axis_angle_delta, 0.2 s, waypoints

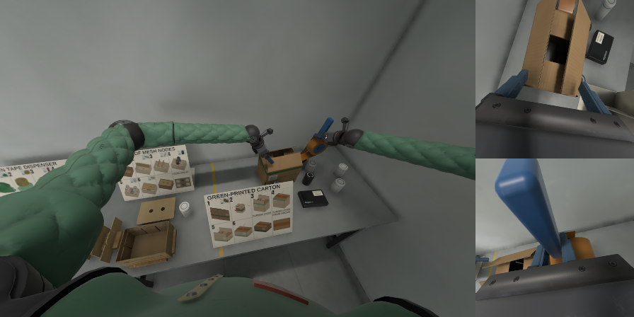R 896 -400 1090, 76 37 -54, 33 -93 -17, 22. L 783 -114 1019, 18 -51 -84, -94 -34 0, 100. Base. Camera 147 2 1674, 67 6 -74, 9 -100 0

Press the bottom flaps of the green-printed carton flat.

right position: 0.2 -0.1 0.1; rotation: -0.54 -0.84 -0.08 0.1; gripper: 0.0
left position: 0.4 -1.0 -2.1; gripper: 7.8
base: 0.0 0.0 0.0
